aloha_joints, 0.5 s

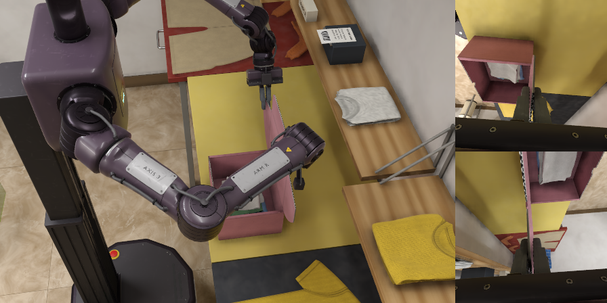R joints 72 44 -74 82 -64 23 38, 558 -90 365, 1 70 -71, -100 0 0, 6. L joints 94 42 -123 78 -40 32 44, 559 188 263, -1 -50 -87, 100 -1 0, 5. Torso joints 945. Base. Camera 272 -982 1397, 9 65 -75, 99 -14 -1
[1.639, 0.740, -2.147, 1.360, -0.700, 0.556, 0.766, 0.04, 1.250, 0.771, -1.286, 1.431, -1.121, 0.393, 0.669, 0.05, 0.945, 0.000, 0.000, 0.000]

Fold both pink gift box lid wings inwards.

[1.640, 0.741, -2.147, 1.361, -0.700, 0.556, 0.766, 0.07, 1.163, 0.886, -1.245, 1.627, -0.964, 0.267, 0.639, 0.07, 0.945, 0.000, 0.000, 0.000]
